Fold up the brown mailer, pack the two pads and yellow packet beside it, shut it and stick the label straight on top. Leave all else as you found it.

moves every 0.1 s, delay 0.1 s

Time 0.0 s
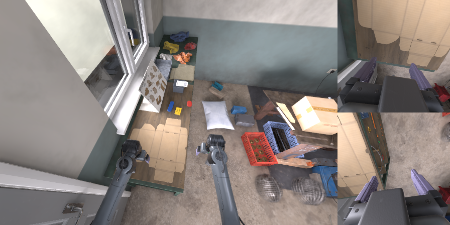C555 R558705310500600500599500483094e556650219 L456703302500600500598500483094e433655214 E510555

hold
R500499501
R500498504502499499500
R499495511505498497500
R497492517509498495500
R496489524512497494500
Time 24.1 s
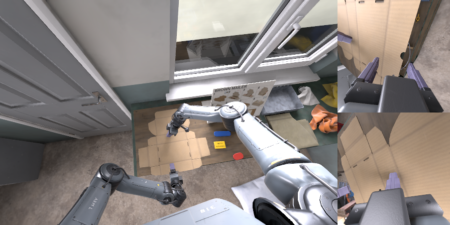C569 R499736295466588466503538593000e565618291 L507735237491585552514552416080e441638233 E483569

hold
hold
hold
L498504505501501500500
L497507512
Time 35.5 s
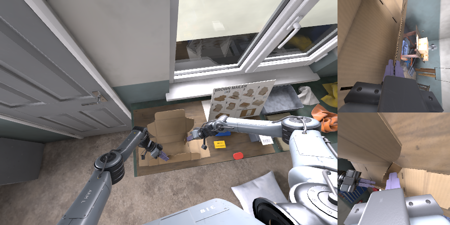C569 R532725286451586485585551511000e618612275 L498731254570553452510427433007e445631244 E483569

R480510505493497486500
R483512507494498488500
R489509505496499493500
R495504502
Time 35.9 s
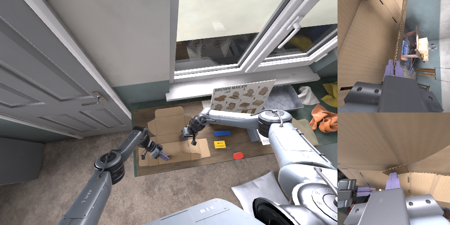C569 R525729288469592475593535511000e601617283 L498731254570553452510427433007e445631244 E483569

R500502501
hold
hold
R500500500
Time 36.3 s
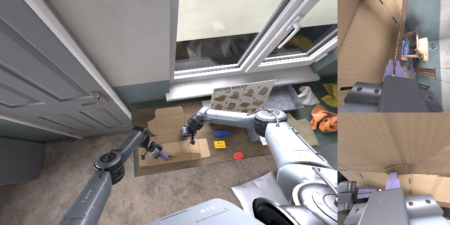C569 R524730288470592474593534511000e598618284 L498731254570553452510427433007e445631244 E483569

hold
R501499499501500501500
R507494496502500504500
R514489494504501508500
R518489495506503512500e540487484
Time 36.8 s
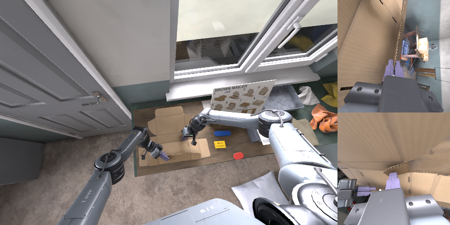C569 R526728287466591476592538512000e601617283 L498731254570553452510427433007e445631244 E483569

R518491496506503512500
R512491499501500502500
R506490502496498491500
R501489505495498486500
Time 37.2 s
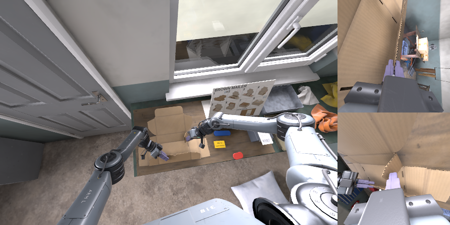C569 R532724286458589481589544512000e614612278 L498731254570553452510427433007e445631244 E483569

R504490503494497485500
R504490502494497485500
R504490503494497485500
R503489503494497485500
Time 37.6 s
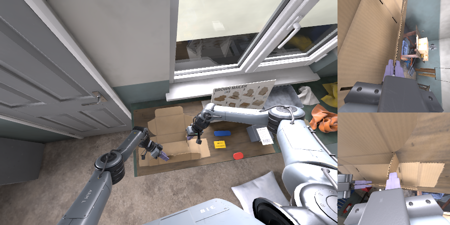C569 R534719287479594472596525512000e606611285 L498731254570553452510427433007e445631244 E483569

R501489503494497484536
R499490503494497484500
R498491503495497486500
R499494502497499491500
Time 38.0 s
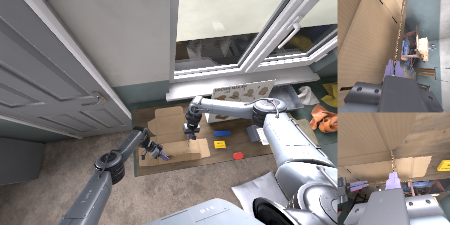C569 R534715288501593464599505515006e593611292 L498731254570553452510427433007e445631244 E483569

hold
hold
hold
hold
hold
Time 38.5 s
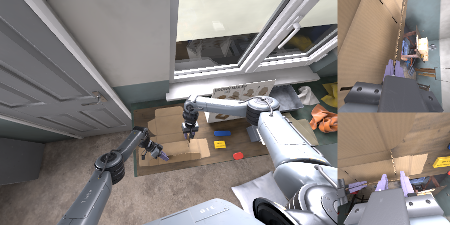C569 R534714289506592462599500515036e587611294 L498731254570553452510427433007e445631244 E483569

R502512495495500500500
R503523491491501499500
R502524489493501499500
R501519491
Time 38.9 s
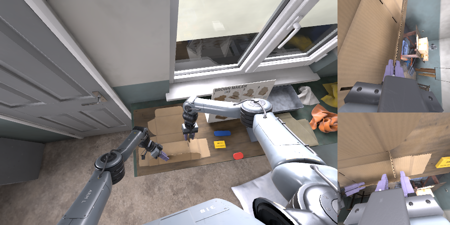C569 R535720286507589454599500515036e583614293 L498731254570553452510427433007e445631244 E483569

R502515492
R501510495e498502499
R501505497
hold
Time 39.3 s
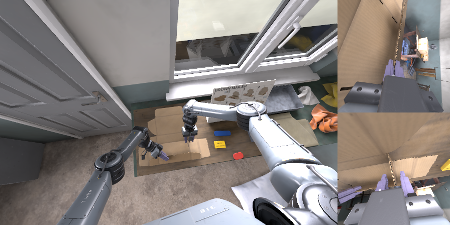C569 R535726283507588454599500515036e580617291 L498731254570553452510427433007e445631244 E483569

hold
R500500500500500500464
hold
hold
hold
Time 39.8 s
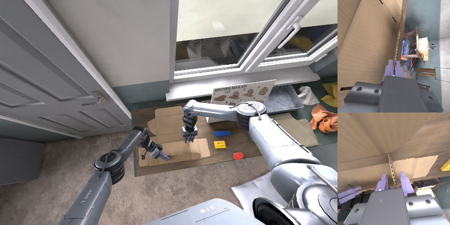C569 R535726283507588454599500515032e580617291 L498731254570553452510427433007e445631244 E483569

hold
hold
R500501500501500500500 L500503497
R500501498505500501500 L502503493504500500500
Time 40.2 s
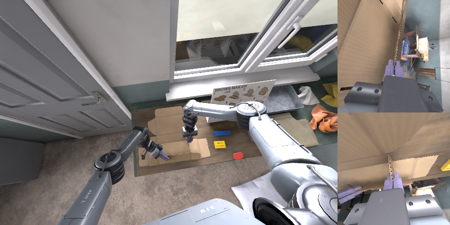C569 R535726283507588454599500515006e580617291 L498731254570553452510427433007e445631244 E483569

R500502497509501501500 L502501493510501501500
R500503495511501502500 L499500495513501502500
R501503494513500503500 L498499497516500502500e456511463
R501504494515500503500 L498499496518500502500
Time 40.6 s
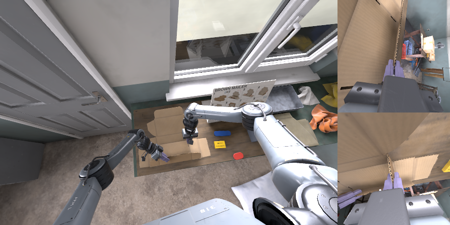C569 R535727282505593465599500514006e587616290 L499730252568560458511435425007e430634236 E483569

R500505493516500502500 L499499495520500502500
R500505493516500502500 L499499495520500502500
R501505494516500503500 L499499494519499502500
R501506494516500503500 L499500494519499502500
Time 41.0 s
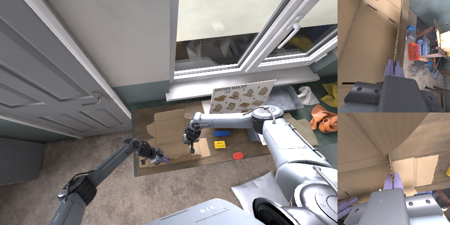C569 R536728280502599489599500514006e596617287 L499729251566571476513458410007e415637221 E483569

R500506494517500503500e511503492 L500501493520500502500
R500507494517500503500 L500501493519500502500
R500507495516500503500 L500502493519499502500
R501507495516500502500 L499502493518499502500
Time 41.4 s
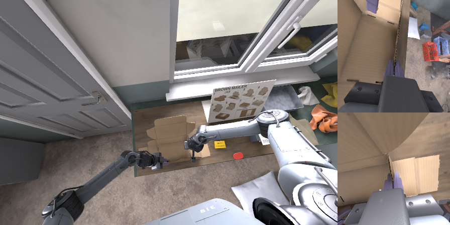C569 R536730278498599515599500514006e601618283 L499728248564577496514484402007e406637208 E483569

R501507495516500502500 L499503495512500502500
R500508496516499503500
R500508497517499503500
R501507498516500502500e465511506
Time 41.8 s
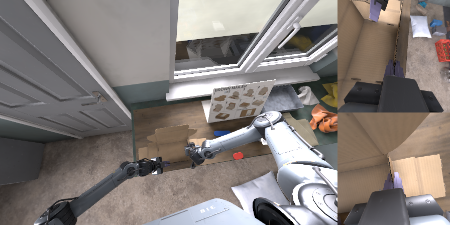C569 R536733276494592539599500514006e598620282 L499728247562578510514501401007e403636200 E483569

R501506499510500501500e477510500
R501504500504499500500e493507496
R500504500e502505494
R500505500e503505494
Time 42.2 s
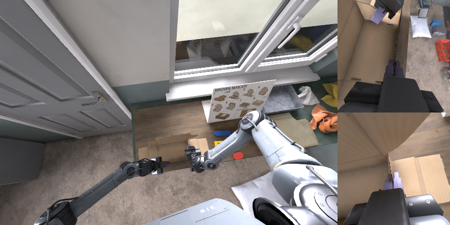C569 R536735275493585553599500514006e589623283 L499728247562578510514501401007e403636200 E483569

hold
hold
L499503498504499501523
L499503497507499501500
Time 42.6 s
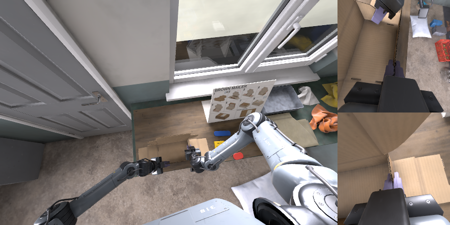C569 R536735275493584553599500514006e590624282 L499728247562578510514501401007e403636200 E483569

L499501497508500502500
L497497496508500502500
L490481494506500501500
L481466491502499500500
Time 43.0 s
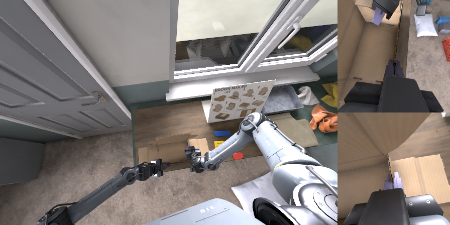C569 R536735275492584553599500514006e590624282 L499727245561577518514512402007e402636196 E483569

R503507501 L478472488496494501500
L485485489492489501500
L491495491490487500500
L490499491490486501470
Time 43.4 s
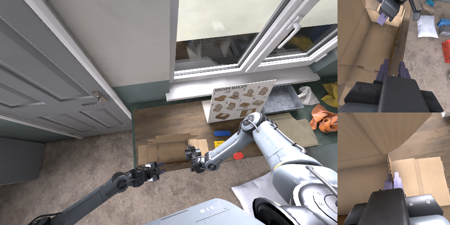C569 R536735275493584553599500514006e590624282 L492717242558579520522508403030e394630190 E483569

L489501490490486501500
L490501491489487501500
L490502491489487501500
L490503491490486501500
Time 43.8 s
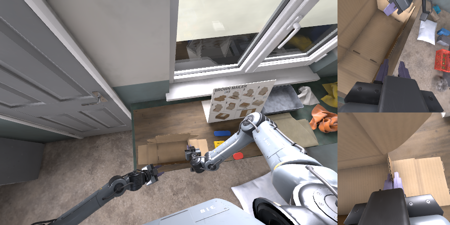C569 R536735275493584553599500514006e590624282 L488717238553583518542493409028e392629186 E483569

L490504490490486501500
L490505491489487501500
L489508493489487501500e499499500
L488512494490486501500
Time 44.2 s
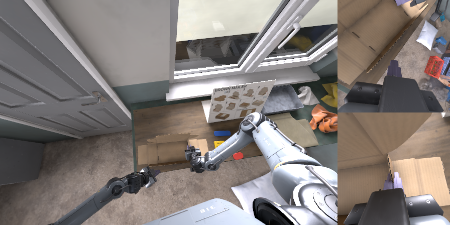C569 R536735275493584553599500514006e590624282 L484719234548586516560480422000e392628183 E483569

L489515496490486501500
L490517497489487500500
L491518499490487500500
L490518499490487501500
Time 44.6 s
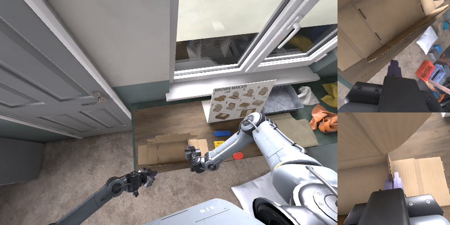C569 R536735275492584553599500514006e590624282 L479725232545589511575470441000e393629183 E483569

L491516499490488501500
L492513502492490501500
L492506509496494501500
L492498519
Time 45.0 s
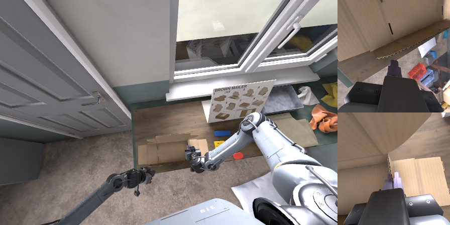C569 R536735275492584553599500514006e590624282 L475732232542590507584464460000e396632184 E483569

L494495526
L497495529
L502496527
L506497523
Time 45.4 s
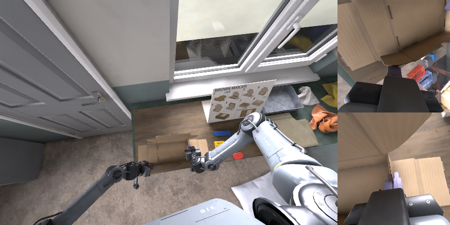C569 R536735275492584553599500514006e590624282 L473731243542591507585464462000e397633189 E483569

L512498520
L518498518500500500500
L524498513
L526499508e514508513
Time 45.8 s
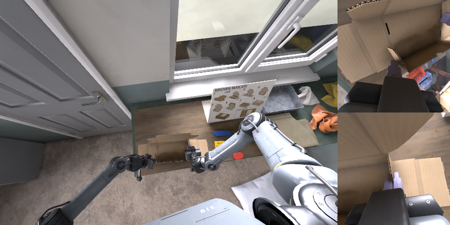C569 R536735275493584553599500513006e590624282 L478730251542591506585464462000e402636196 E483569

L525500502
L524501498
L520503492
L517503489
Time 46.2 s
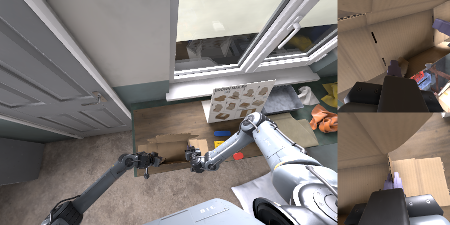C569 R536735275493584553599500514006e590624282 L488730254541591507585464462000e407639200 E483569

L512502490
L506501494
hold
hold
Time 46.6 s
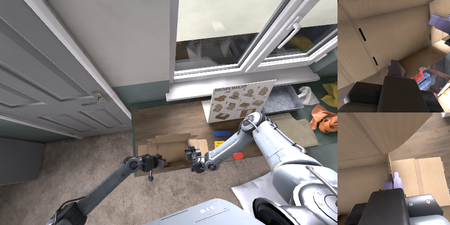C569 R536735275493584553599500514006e590624282 L493731251541591507585464462000e410640199 E483569

hold
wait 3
L499501500499500499500
L491501506494500499500
L482501512490500499500
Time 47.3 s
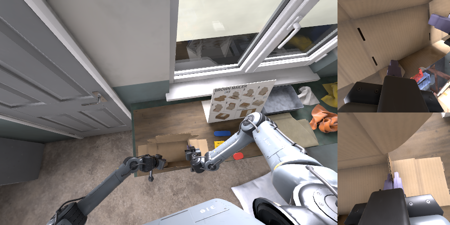C569 R536735275493584553599500514006e590624282 L493731250542590506585463462000e410640199 E483569

L477501512491500499500
L476501505493500499500
L475501498
L475500495
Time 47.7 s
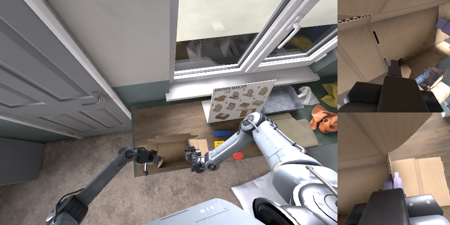C569 R536735275492584553599500514006e590624282 L484731254544590495584457467000e409639205 E483569

L484500494
hold
hold
hold
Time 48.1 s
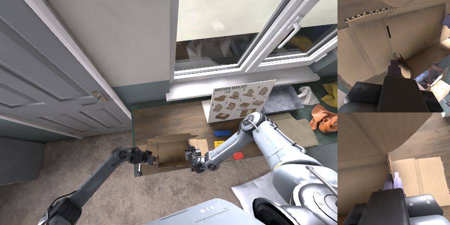C569 R536735275493584553599500514006e590624282 L478731253544590494584457467000e406637203 E483569

hold
L499500500
L499500501
hold
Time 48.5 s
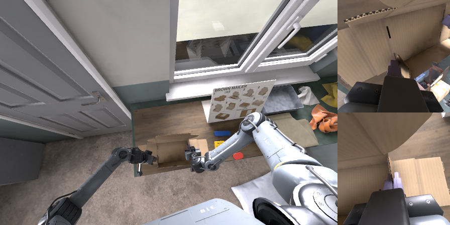C569 R536735275493584553599500514006e590624282 L478731253544590494584457467000e406637203 E483569

hold
hold
L491498501498494498500
L482497504497487496500
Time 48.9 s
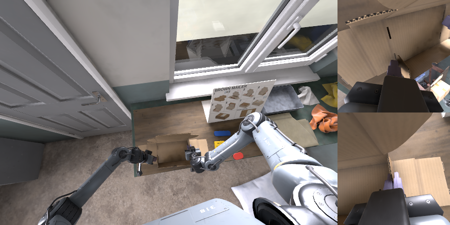C569 R536735275492584553599500514006e590624282 L477731254544589495584456468000e406637204 E483569

L477497504496484495500
L479497504496484494500
L478497505497485494500
L478498506497485495500
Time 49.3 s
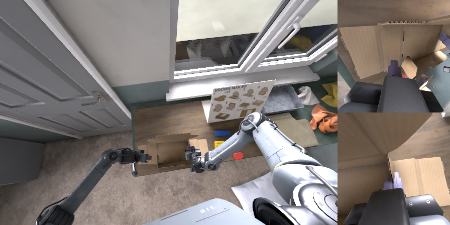C569 R536735275493584553599500514006e590624282 L468730256552586501585449491000e401635198 E483569

L480498509497485495500
L481499514497487493500
L484500524499492489500
L489501534503497486500
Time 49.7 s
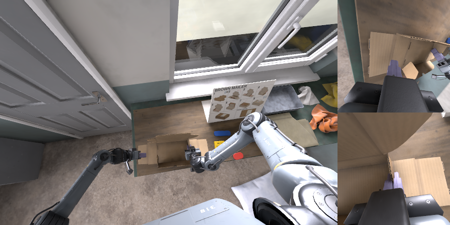C569 R536735275493584553599500514006e590624282 L459729261559580508579440510000e399634195 E483569

L493502539504499484500
L498502539504500484500
L510501534503500488500
L522503525502499493500
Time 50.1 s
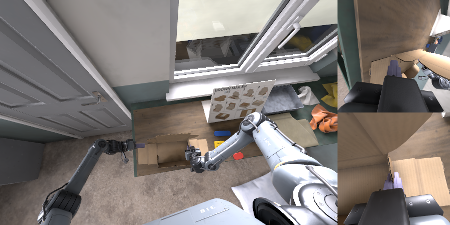C569 R536735275493584553599500514006e590624282 L457730278576564514563423507000e405635211 E483569

L525504513
L521503502
L519504491
L516504482500501499500
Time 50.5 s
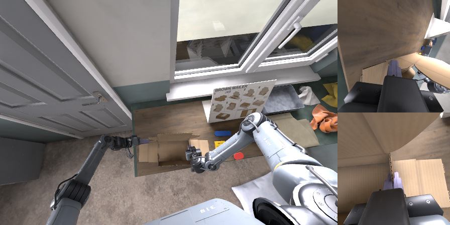C569 R537735275494584553599498513006e591624282 L464730283578561515560421507000e412636219 E483569

L510504477501500499500
L508504476502498500500
L511503476505497502500e491505460
L515502478509495503500
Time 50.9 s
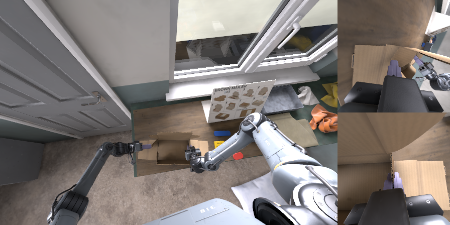C569 R537735275494584554599499513006e590624282 L469731274578560517560420506000e410638209 E483569

L520502483510494506500
L523502488509494510500
L522500496508494513500
L520500499507494515500
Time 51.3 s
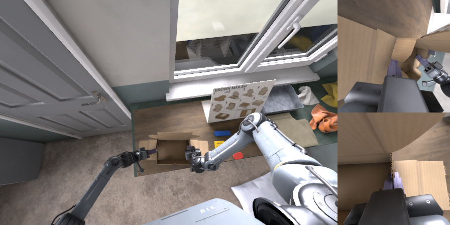C569 R537735275494584554599499513006e590624282 L478732268569565532568427500000e410641191 E483569

L515499502505495513500
L510500502503496511500
L507500504502497511500
L509500505502497511500
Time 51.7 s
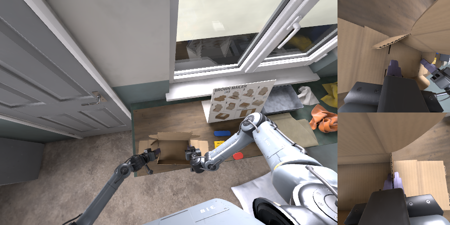C569 R537735275494584554599499513006e590624282 L484732269553574541581441501000e414643183 E483569

L511500511503496512500
L511500514504496513500
L508500511502497509500
L503500506
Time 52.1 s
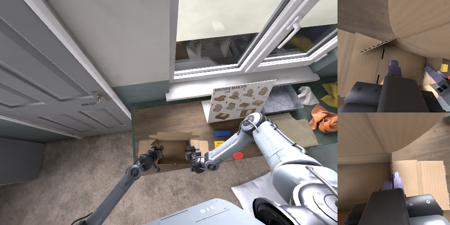C569 R537735275494584554599499513006e590624282 L489732274537580546590456503000e420646183 E483569

hold
hold
hold
hold
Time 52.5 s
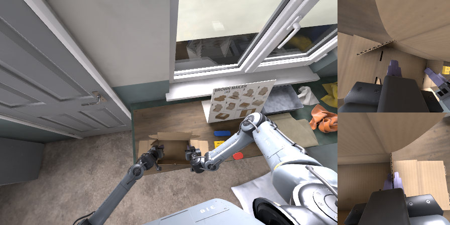C569 R537735275494584554599499513006e590624282 L490732275536581547591458504000e422646184 E483569

hold
L498500498500501499500
L494500491499502495500
L489500485498503491500
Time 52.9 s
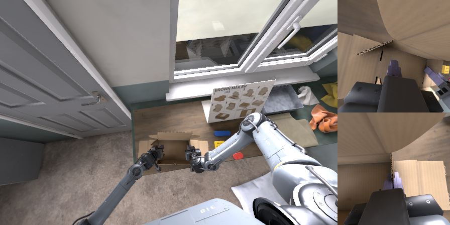C569 R537735275494584554599499513006e590624282 L490732274538580546590456503000e422646184 E483569

L487501485497503490500
L490501489497503490500
L492501493498503490500
L492501494498503491500
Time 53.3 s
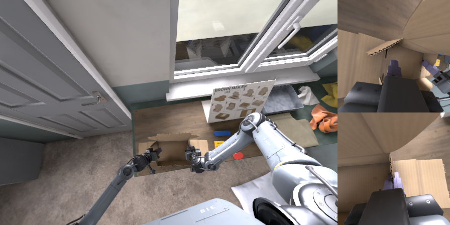C569 R537735275493584553599500513006e590624282 L485732269551575541582443501000e416644182 E483569

L494501496498502494500
hold
hold
hold
